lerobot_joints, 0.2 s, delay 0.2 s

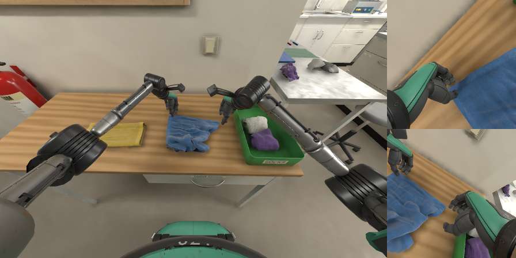R joints 44 37 -40 114 30 -88 54, 524 -126 937, 1 12 -99, 100 -9 0, 42, tips 15 18 124, 21 75 126, 4 75 125, -13 75 122, -28 78 109. L joints 64 16 -49 56 46 -69 15, 651 106 850, -22 -3 -98, -95 23 20, 21, tips 15 -29 125, 21 -65 125, 4 -65 125, -12 -65 122, -27 -67 109. Torso joints 266. Base. Head 0 43. Camera 126 0 1317, 66 0 -75, 0 -100 0
{"right_j1.pos": 44.5, "right_j2.pos": 36.7, "right_j3.pos": -40.3, "right_j4.pos": 114.2, "right_j5.pos": 29.8, "right_j6.pos": -87.7, "right_j7.pos": 54.2, "right_grip.pos": 43, "right_thumb_x.pos": 15.1, "right_thumb_y.pos": 18.5, "right_thumb_z.pos": 124.1, "right_index_x.pos": 21.0, "right_index_y.pos": 75.2, "right_index_z.pos": 125.6, "right_middle_x.pos": 3.9, "right_middle_y.pos": 74.9, "right_middle_z.pos": 125.1, "right_ring_x.pos": -12.8, "right_ring_y.pos": 75.0, "right_ring_z.pos": 122.0, "right_little_x.pos": -27.8, "right_little_y.pos": 77.9, "right_little_z.pos": 109.2, "left_j1.pos": 64.2, "left_j2.pos": 15.9, "left_j3.pos": -49.4, "left_j4.pos": 55.9, "left_j5.pos": 45.8, "left_j6.pos": -69.4, "left_j7.pos": 15.4, "left_grip.pos": 22, "left_thumb_x.pos": 14.7, "left_thumb_y.pos": -28.8, "left_thumb_z.pos": 124.5, "left_index_x.pos": 20.8, "left_index_y.pos": -64.6, "left_index_z.pos": 125.4, "left_middle_x.pos": 3.8, "left_middle_y.pos": -64.9, "left_middle_z.pos": 125.1, "left_ring_x.pos": -12.4, "left_ring_y.pos": -65.3, "left_ring_z.pos": 121.6, "left_little_x.pos": -27.4, "left_little_y.pos": -67.1, "left_little_z.pos": 109.0, "t1.pos": 265.9, "forward.pos": 0.0, "left.pos": 0.0, "turn_left.pos": 0.0, "pan.pos": -0.1, "tilt.pos": 43.0}

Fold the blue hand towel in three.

{"right_j1.pos": 46.3, "right_j2.pos": 32.2, "right_j3.pos": -43.4, "right_j4.pos": 108.2, "right_j5.pos": 25.6, "right_j6.pos": -86.8, "right_j7.pos": 55.2, "right_grip.pos": 44, "right_thumb_x.pos": 15.1, "right_thumb_y.pos": 18.3, "right_thumb_z.pos": 124.1, "right_index_x.pos": 20.9, "right_index_y.pos": 74.6, "right_index_z.pos": 125.5, "right_middle_x.pos": 3.9, "right_middle_y.pos": 75.0, "right_middle_z.pos": 125.1, "right_ring_x.pos": -12.7, "right_ring_y.pos": 75.1, "right_ring_z.pos": 122.0, "right_little_x.pos": -27.8, "right_little_y.pos": 78.1, "right_little_z.pos": 109.2, "left_j1.pos": 62.4, "left_j2.pos": 20.3, "left_j3.pos": -50.2, "left_j4.pos": 65.3, "left_j5.pos": 44.6, "left_j6.pos": -68.5, "left_j7.pos": 20.7, "left_grip.pos": 34, "left_thumb_x.pos": 14.7, "left_thumb_y.pos": -21.9, "left_thumb_z.pos": 124.5, "left_index_x.pos": 20.9, "left_index_y.pos": -71.7, "left_index_z.pos": 125.4, "left_middle_x.pos": 3.8, "left_middle_y.pos": -71.9, "left_middle_z.pos": 125.1, "left_ring_x.pos": -12.5, "left_ring_y.pos": -72.5, "left_ring_z.pos": 121.7, "left_little_x.pos": -27.5, "left_little_y.pos": -74.3, "left_little_z.pos": 109.0, "t1.pos": 265.7, "forward.pos": 0.0, "left.pos": 0.1, "turn_left.pos": 0.0, "pan.pos": -0.1, "tilt.pos": 43.0}
